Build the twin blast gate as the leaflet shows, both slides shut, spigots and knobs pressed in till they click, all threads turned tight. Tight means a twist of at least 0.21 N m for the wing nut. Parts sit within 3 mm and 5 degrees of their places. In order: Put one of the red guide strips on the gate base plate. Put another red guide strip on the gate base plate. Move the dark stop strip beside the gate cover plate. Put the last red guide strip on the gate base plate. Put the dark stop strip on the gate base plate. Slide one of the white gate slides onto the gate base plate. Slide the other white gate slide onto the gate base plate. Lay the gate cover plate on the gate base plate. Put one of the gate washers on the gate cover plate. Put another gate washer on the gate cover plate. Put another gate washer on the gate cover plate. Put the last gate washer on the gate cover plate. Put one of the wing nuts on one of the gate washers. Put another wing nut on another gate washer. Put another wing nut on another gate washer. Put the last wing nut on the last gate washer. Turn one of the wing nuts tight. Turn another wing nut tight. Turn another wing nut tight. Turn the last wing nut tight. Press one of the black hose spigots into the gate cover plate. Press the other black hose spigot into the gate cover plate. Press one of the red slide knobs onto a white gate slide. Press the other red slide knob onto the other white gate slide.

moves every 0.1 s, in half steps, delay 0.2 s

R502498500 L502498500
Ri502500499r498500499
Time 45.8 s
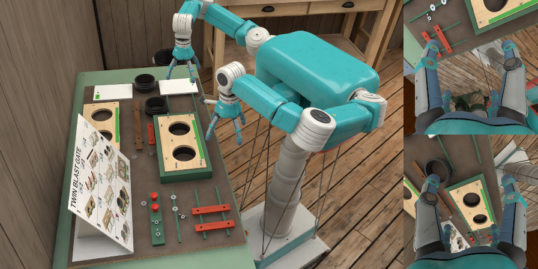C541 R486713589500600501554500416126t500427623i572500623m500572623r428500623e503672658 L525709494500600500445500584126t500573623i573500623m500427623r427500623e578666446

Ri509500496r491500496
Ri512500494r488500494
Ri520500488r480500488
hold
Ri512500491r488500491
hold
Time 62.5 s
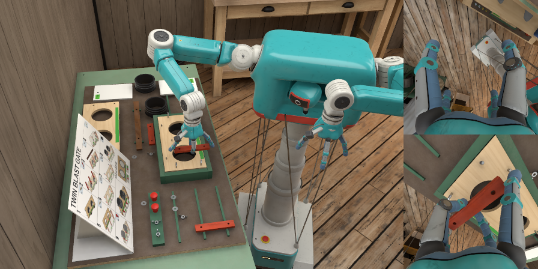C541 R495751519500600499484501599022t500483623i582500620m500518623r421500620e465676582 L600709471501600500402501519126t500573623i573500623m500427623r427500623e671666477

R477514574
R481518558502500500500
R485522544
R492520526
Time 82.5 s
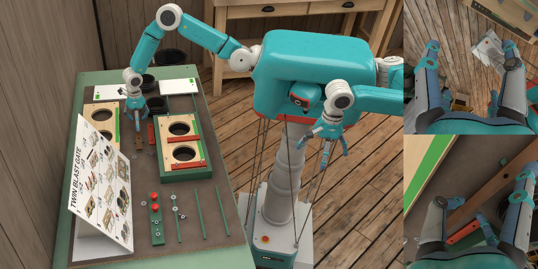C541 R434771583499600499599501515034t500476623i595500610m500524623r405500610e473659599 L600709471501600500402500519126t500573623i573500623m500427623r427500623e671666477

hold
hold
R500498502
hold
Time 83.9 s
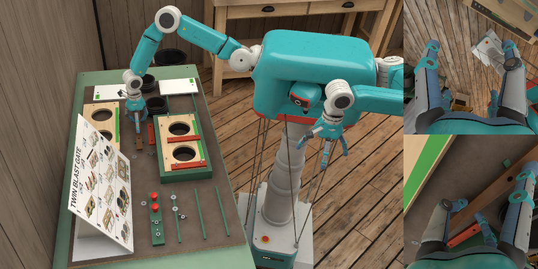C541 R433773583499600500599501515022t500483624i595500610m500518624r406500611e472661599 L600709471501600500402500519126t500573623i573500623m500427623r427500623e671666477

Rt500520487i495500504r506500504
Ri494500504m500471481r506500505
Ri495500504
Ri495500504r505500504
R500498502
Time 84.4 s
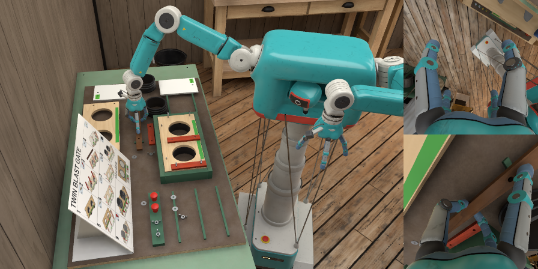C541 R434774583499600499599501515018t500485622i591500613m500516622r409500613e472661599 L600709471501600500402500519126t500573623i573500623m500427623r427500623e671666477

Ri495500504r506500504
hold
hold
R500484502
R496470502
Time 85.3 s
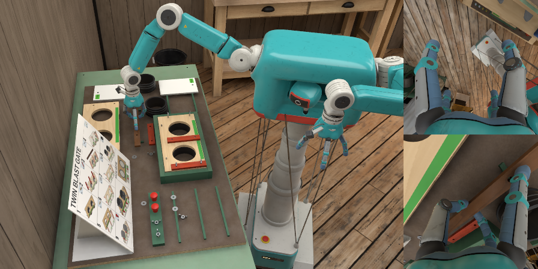C541 R431768583499600500599501515018t500485622i589500615m500516622r410500614e473659599 L600709471500600500402500519126t500573623i573500623m500427623r427500623e671666477

R426490489
R436494491
R448498493
R460500495
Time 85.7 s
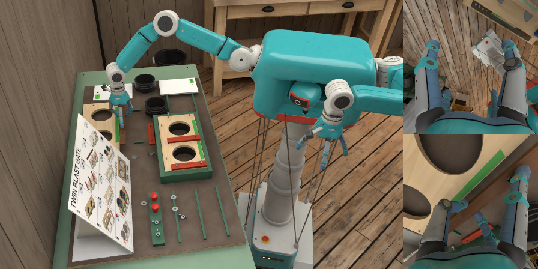C541 R416764581500600499599500515018t500485622i589500615m500516622r410500614e470664597 L600709471501600500402500519126t500573623i573500623m500427623r427500623e671666477

R474504498
R486506500
R494504502
hold
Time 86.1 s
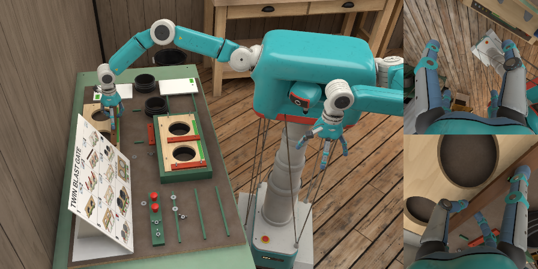C541 R408765580500600499599501515018t500485622i589500615m500516622r410500614e467672593 L600709471501600500402500519126t500573623i573500623m500427623r427500623e671666477

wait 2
R500498502
R500502502
R500506500500500498500
R500508500
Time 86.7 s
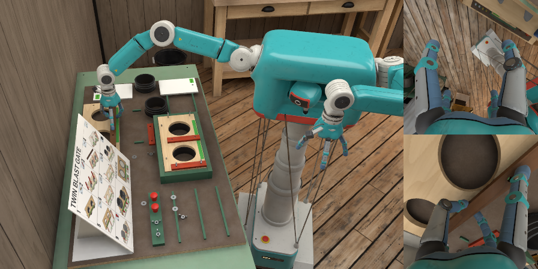C541 R408766580499600499599501515018t500485622i589500615m500516622r410500614e467673593 L600709471501600500402500519126t500573623i573500623m500427623r427500623e671666477

R500508502
R502508502t500519488m500471479
R502508502
R500506500
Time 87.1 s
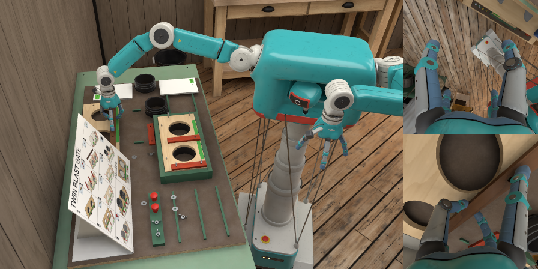C541 R408768580500600499599500515018t500485622i589500615m500516622r410500614e466675592 L600709471501600500402500519126t500573623i573500623m500427623r427500623e671666477

R500504500
R500498502
hold
hold
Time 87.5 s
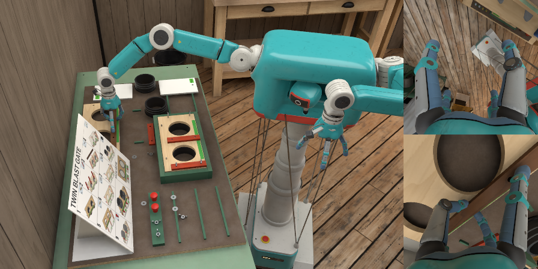C541 R408769580500600500599500515018t500485622i589500615m500516622r410500614e466676592 L600709471500600500402500519126t500573623i573500623m500427623r427500623e671666477

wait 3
Rt500512494i497500502m500481489r503500502
Rt500502499i499500500m500496499r501500500
R500496500t500499500i501500500m500501500r501500500
Rt500498500m500502500r500500501
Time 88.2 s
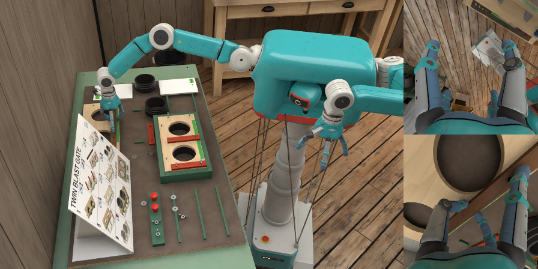C541 R408769580500600500599500515018t500485622i589500615m500517623r410500613e466676592 L600709471501600500402500519126t500573623i573500623m500427623r427500623e671666477

Rt500497499m500503499r499500500
Rt500495500i502500499m500505500
Rt500494500i504500497m500505500r497500498
Ri505500496r497500497
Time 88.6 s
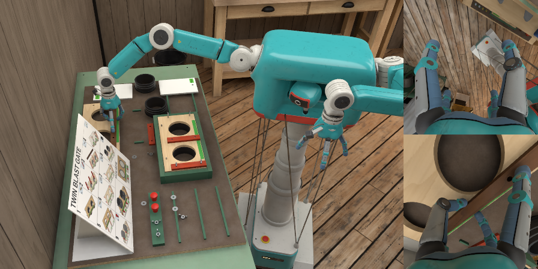C541 R408769580500600500599500515025t500482622i589500615m500519623r409500613e466675592 L600709471501600500402500519126t500573623i573500623m500427623r427500623e671666477

Rr496500497
Ri504500497r497500497
Rt500499501i503500497r498500498
Rr497500497
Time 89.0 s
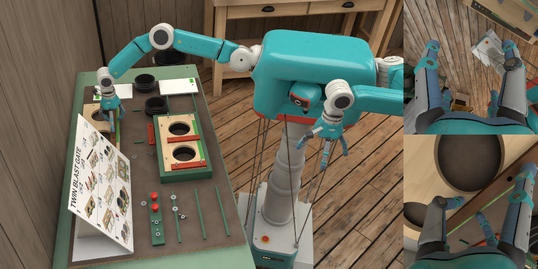C541 R408769580500600499599500515034t500476622i594500611m500524623r407500612e466675592 L600709471501600500402500519126t500573623i573500623m500427623r427500623e671666477

Rr498500498
Rr498500498
hold
R502492500r496500496
R504474500500502500500
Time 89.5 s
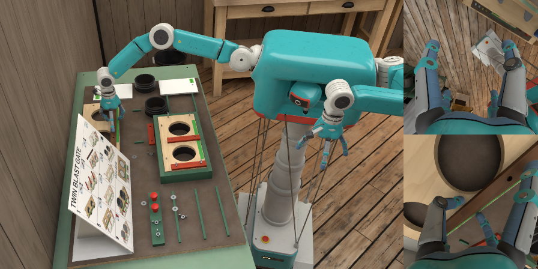C541 R408769580500600499599500515035t500476623i596500609m500524623r408500613e466675592 L600709471501600500402500519126t500573623i573500623m500427623r427500623e671666477

R516460490496506500500
R540464471490512500500
R563476453486520500500
R577486443482524500500
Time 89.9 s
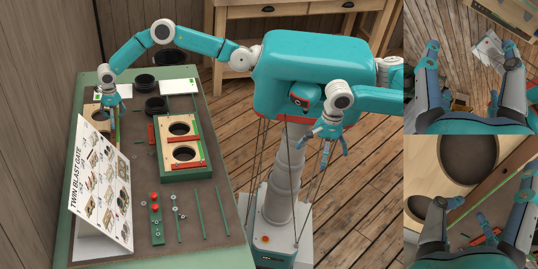C541 R410764578500600498599500512035t500476623i596500608m500524623r408500612e468671594 L600709471501600500402501519126t500573623i573500623m500427623r427500623e671666477

R581492439480526500500
R581496439480526500500
R575500443482524500500
R567504451484522502500
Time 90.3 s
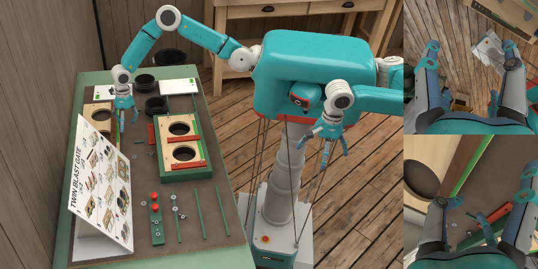C541 R426761565498599485600501494035t500476623i596500608m500524623r408500612e473660598 L600709471501600500402501519126t500573623i573500623m500427623r427500623e671666477

R557508459488518502500
R545512467490514502500
R532516476492510500500
R518516488496506500500
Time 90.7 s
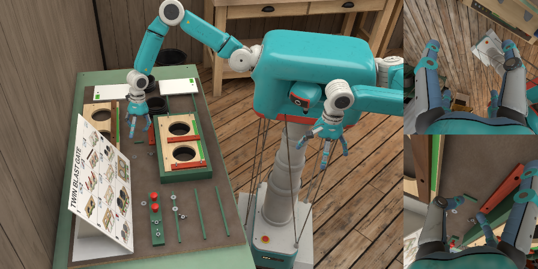C541 R440763555494597475598501479035t500476623i596500608m500524623r408500612e475655599 L600709471501600500402501519126t500573623i573500623m500427623r427500623e671666477

R508514498
hold
hold
hold
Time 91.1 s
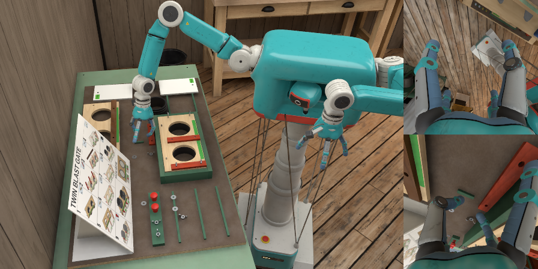C541 R443766553493596473597500476035t500476623i596500608m500524623r408500612e475656597 L600709471501600500402500519126t500573623i573500623m500427623r427500623e671666477

hold
R500498500
R500500498498500500500
R500504496
R500508498
R500510500
